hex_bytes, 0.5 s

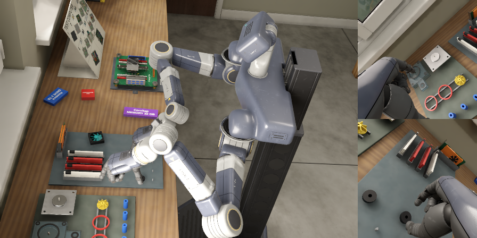R -4 1236 1178, 0 100 0, -100 0 -4, 19, tips 15 23 125, 15 70 125, 6 43 74, -10 40 66, -21 39 60. L -61 1043 886, -1 100 0, 100 1 -8, 72, tips 15 13 123, 15 -106 123, 6 -43 74, -10 -40 66, -21 -39 59. Base. Camera 1293, 7 66 75, 99 -11 0

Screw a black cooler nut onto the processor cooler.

7F47FA984800800800CDA8008008008008008008008008008008008008008008008008008008008008003F6800800800800800800800800800800800800800800800800800800
